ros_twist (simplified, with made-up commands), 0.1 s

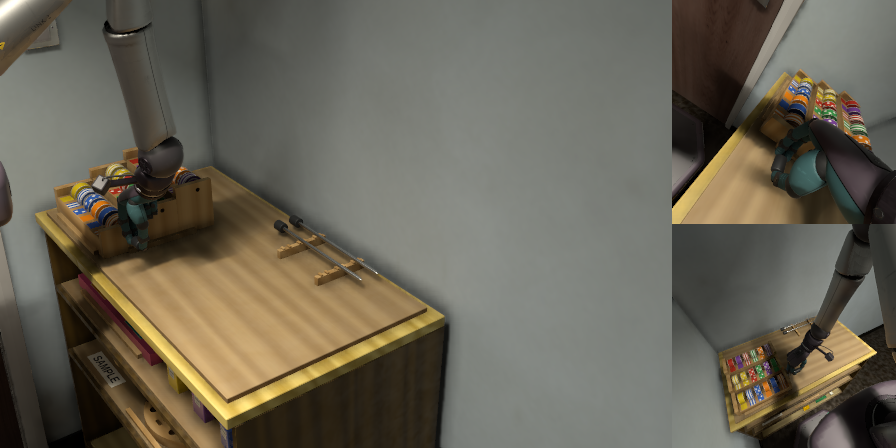R 385 52 62, 0 0 -100, 0 100 0, 20, tips 15 27 124, 24 62 125, 6 62 125, -10 42 56, -21 40 53. Base. Camera -114 -1224 784, 54 70 -46, 79 -61 0

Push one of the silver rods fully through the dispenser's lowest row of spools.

twist: {linear: {x: 0.001, y: 0.024, z: -0.001}, angular: {x: 0.00, y: 0.00, z: 0.00}}
gripper: {position: 0.005}
thumb: {thumb_x: 0.000, thumb_y: 0.000, thumb_z: 0.000}
index: {index_x: 0.000, index_y: 0.000, index_z: 0.000}
middle: {middle_x: 0.000, middle_y: 0.000, middle_z: 0.000}
ring: {ring_x: 0.000, ring_y: 0.000, ring_z: 0.000}
little: {little_x: 0.000, little_y: 0.000, little_z: 0.000}
cmd_vel: {linear: {x: 0.000, y: 0.000}, angular: {z: 0.00}}
